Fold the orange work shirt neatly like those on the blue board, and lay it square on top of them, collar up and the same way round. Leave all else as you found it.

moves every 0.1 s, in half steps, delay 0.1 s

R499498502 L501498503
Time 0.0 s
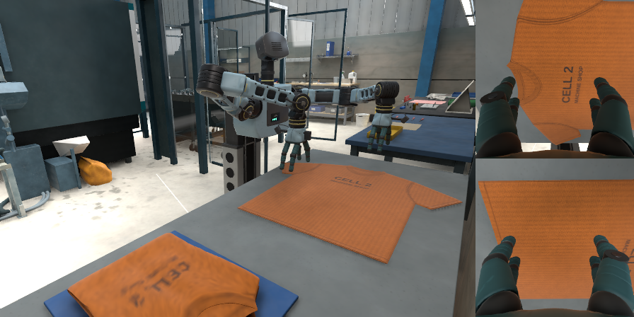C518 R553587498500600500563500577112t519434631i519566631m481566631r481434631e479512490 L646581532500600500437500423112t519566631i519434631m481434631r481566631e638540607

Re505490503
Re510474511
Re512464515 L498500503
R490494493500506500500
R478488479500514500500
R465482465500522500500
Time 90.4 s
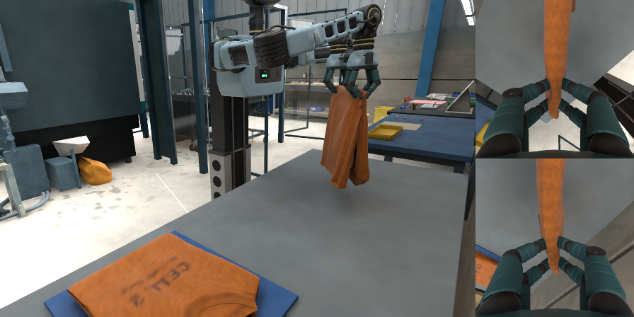C518 R598525478504600496600496499002t517489629i519507628m481509629r481492629e524490460 L598525531504600497400504501002t519510628i519492627m481490628r481509628e630487600

R470500495499542494500e474500485 L548498481498542492500
R472500496499540494500 L546498480498542492500
R474500500499540494500 L546498477498540492500
R476498501500538493500 L543500478498538492500
R477498502500536493500 L540500479498536492500
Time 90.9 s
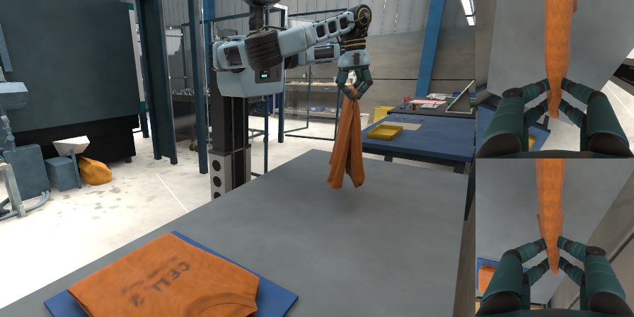C518 R593525476507600494596491473002t517489629i519507628m481509629r481492629e518491457 L608525528507600494404508528002t519510628i519492627m481490628r481509628e630487601

R479498503500534493500 L536498478498534492500
R480498506500532493500 L533498479498532492500
R482498505500530493500 L529498478498530492500
R484498506500528493500 L528498480498528492500
R486498507500524493500r500535473 L524498482498524492500
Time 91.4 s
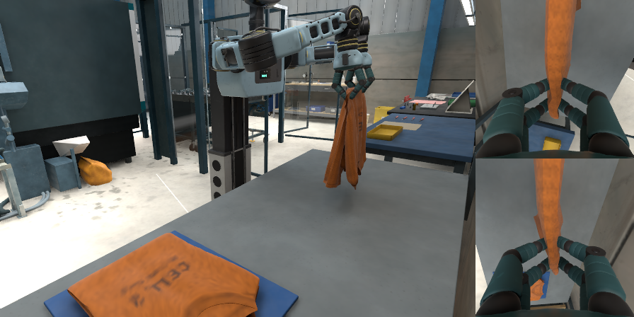C518 R588525477511599491585486449002t517489629i519507628m481509629r481492629e514492455 L617525522510599491415513551002t519510628i519492627m481490628r481509628e630487599

R488498507501520496500 L520498484500522493500
R491498506501514496500 L514498490499514494500
hold
hold
R497500501500502500500
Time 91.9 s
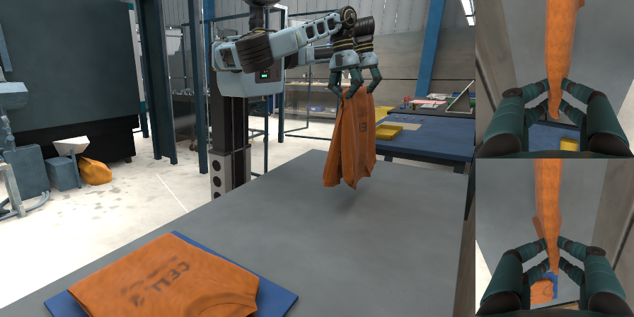C518 R587525477513599489577483438002t517489629i519507628m481509629r481492629e512493454 L621525519513599489423517562002t519510628i519492627m481490628r481509628e629487598

hold
hold
R498498503
R498498503 L497498501500502500500
hold
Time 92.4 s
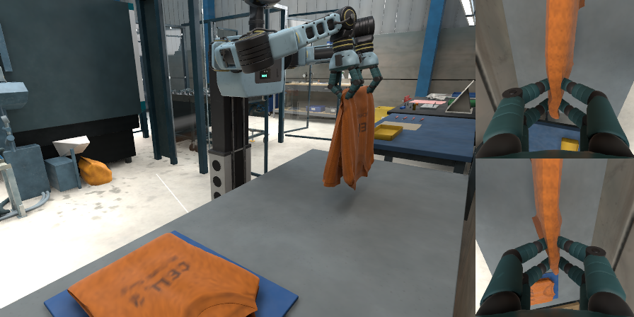C518 R587525477513599489576483437002t517489629i519507628m481509629r481492629e512493454 L621525519513598489424517562002t519510628i519492627m481490628r481509628e629487598

hold
hold
hold
hold
hold
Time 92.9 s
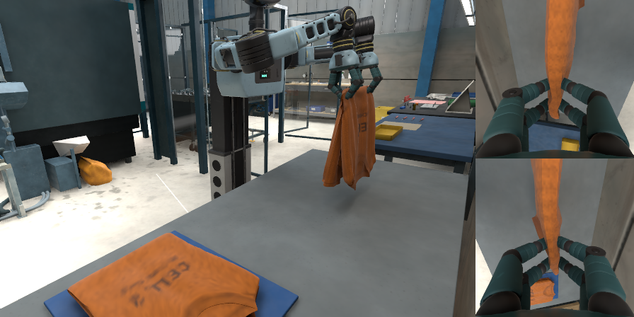C518 R587525478513599489576483437002t517489629i519507628m481509629r481492629e512493454 L621525519513599489424517563002t519510628i519492627m481490628r481509628e629487598

hold
hold
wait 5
B500496500
B499491500
B498486500
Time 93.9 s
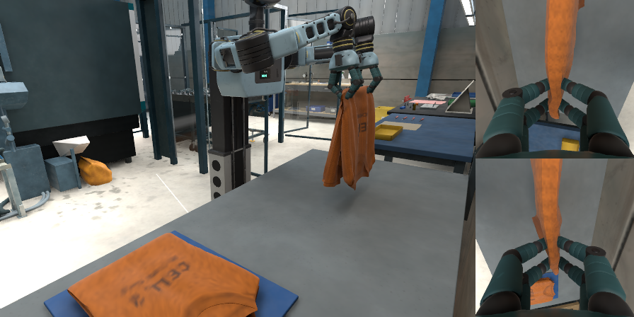C518 R586525477513599489576483437002t517489629i519507628m481509629r481492629e512493454 L621525519513599489424517563002t519510628i519492627m481490628r481509628e629487598

L492498497 B497480500
B496474500
B495469500
B495465500
B495460500
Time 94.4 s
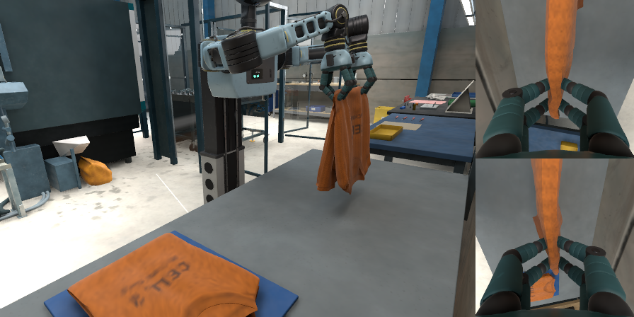C518 R576525468513599489576483437002t517489629i519507628m481509629r481492629e503493446 L611525510513599489424517563002t519510628i519492627m481490628r481509628e621487590

B494455499
B493450499
B493447500
B492443500
B492440500
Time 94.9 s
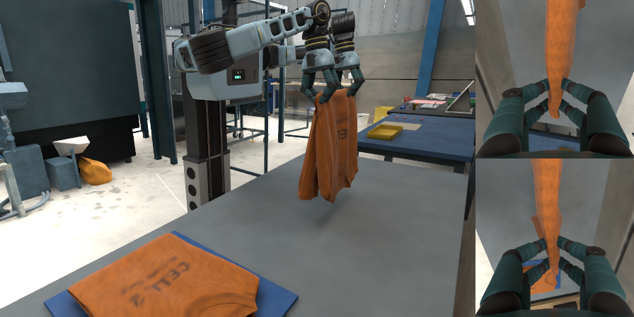C518 R558525451513599489576483437002t517489629i519507628m481509629r481492629e485493429 L592525492513599489424517563002t519510628i519492627m481490628r481509628e602487573

B491437500
B491435500
B491433499
B491432499
B490431500
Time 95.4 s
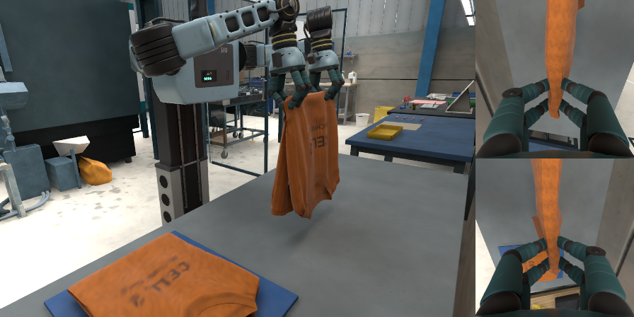C518 R532525427513599489576483437002t517489629i519507628m481509629r481492629e460493406 L566525468513599489424517563002t519510628i519492627m481490628r481509628e578487550

B490430500
B490429500
B490430499
B490431499
B491432500
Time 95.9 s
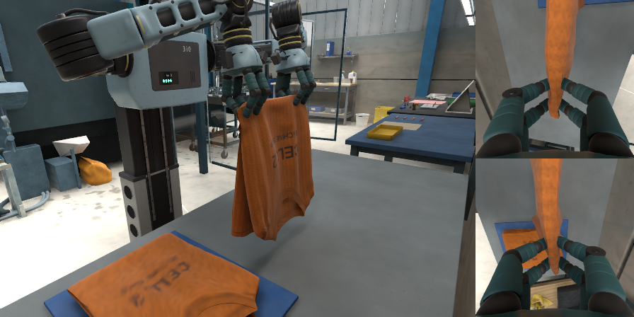C518 R504525401513599489576483437002t517489629i519507628m481509629r481492629e432493381 L538525443513599489424517563002t519510628i519492627m481490628r481509628e550487525

B491433500
B491435500
B492438500
B492441500
B492444499
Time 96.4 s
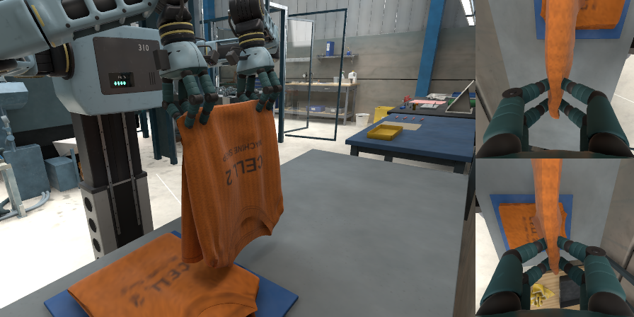C518 R478525378513599489576483437002t517489629i519507628m481509629r481492629e406493357 L512525419513599489424517563002t519510628i519492627m481490628r481509628e524487500

B493448499
B494452500
B494456500
B494461500
B495466500
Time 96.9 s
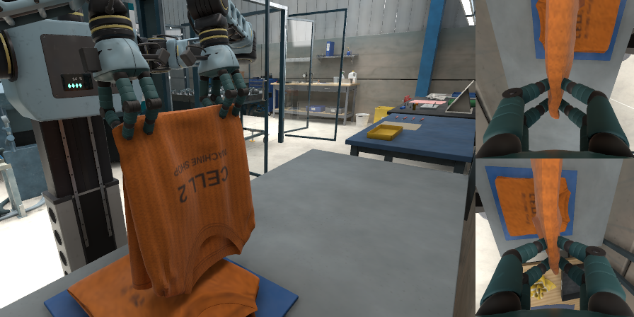C518 R458525360513599489576483437002t517489629i519507628m481509629r481492629e386493338 L493525401513599489424517563002t519510628i519492627m481490628r481509628e504487482

B496470500
B497475500
B497481500
B498487500
B499493500
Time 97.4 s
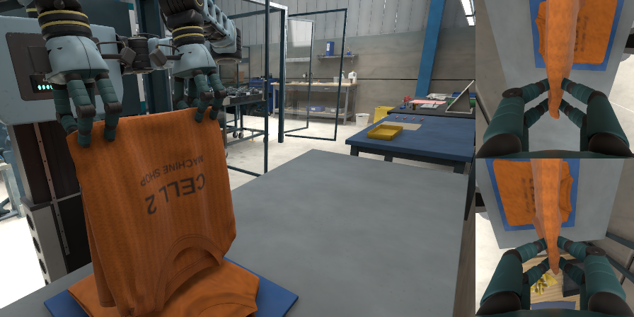C518 R448525350513599489576483437002t517489629i519507628m481509629r481492629e375493328 L483525392513599489424517563002t519510628i519492627m481490628r481509628e493487472

hold
hold
hold
hold
hold
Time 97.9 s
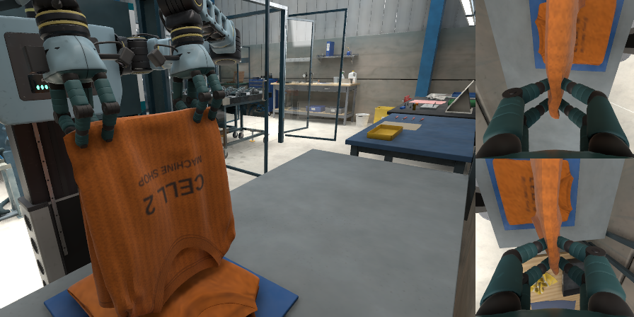C518 R448525350513599489576483437002t517489629i519507628m481509629r481492629e373493327 L483525392513599489424517563002t519510628i519492627m481490628r481509628e491487471

hold
hold
hold
hold
hold
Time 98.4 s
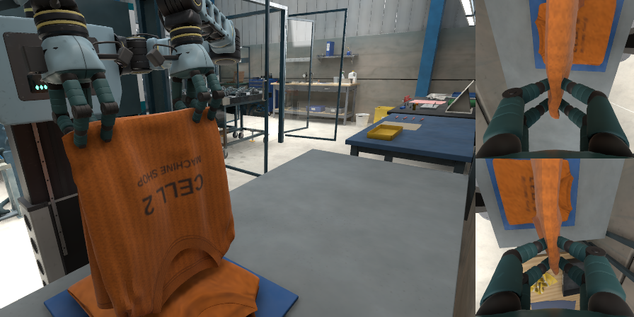C518 R448525350513599489576483437002t517489629i519507628m481509629r481492629e373493327 L482525391513599489424517563002t519510628i519492627m481490628r481509628e491487471

hold
hold
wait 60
R506500494499500497500 L505498496498500499500
R513500487498498496500 L512498489498500496500
R521500478 L521498483
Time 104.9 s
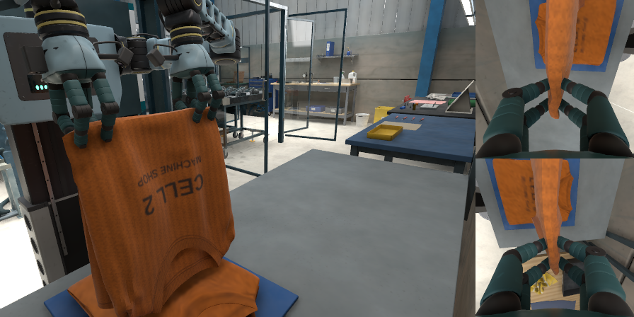C518 R448525350513598489576483437002t517489629i519507628m481509629r481492629e373493327 L482525391513598489424517563002t519510628i519492627m481490628r481509628e491487470

R526500474496500495500 L527498477496500495500
R530498472496500495500 L529498474494500494500
R533498471494500494500 L533498471494500494500
R535498468494500491500 L535498468494500491500
R538498467494500491500 L539498466494500491500m500536474
